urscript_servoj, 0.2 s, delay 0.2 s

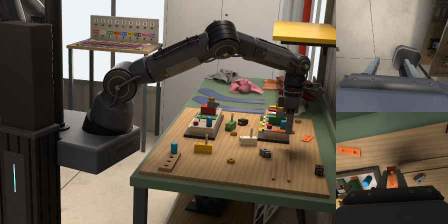R joints 74 44 42 59 -44 74 44, 368 -674 84, 0 0 -100, -99 -16 0, 25. L joints 26 2 7 115 -23 58 3, 336 358 169, 0 1 -100, 18 -98 -1, 70. Torso joints 540. Base. Camera -1214 -973 562, 87 42 -27, 44 -90 4
servoj([1.2940, 0.7595, 0.7356, 1.0299, -0.7597, 1.2896, 0.7756]) # right
rq_move(197) # right
servoj([0.4566, 0.0382, 0.1293, 2.0067, -0.4083, 1.0167, 0.0561]) # left
rq_move(93) # left
set_torso([0.540])
set_base([0.000, 0.000, 0.0000])

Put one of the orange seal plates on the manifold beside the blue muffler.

servoj([1.3074, 0.5245, 0.7951, 1.4631, -0.7105, 1.1621, 1.0047]) # right
rq_move(206) # right
servoj([0.4561, 0.0387, 0.1297, 2.0057, -0.4081, 1.0170, 0.0565]) # left
set_base([0.000, 0.000, 0.0004])
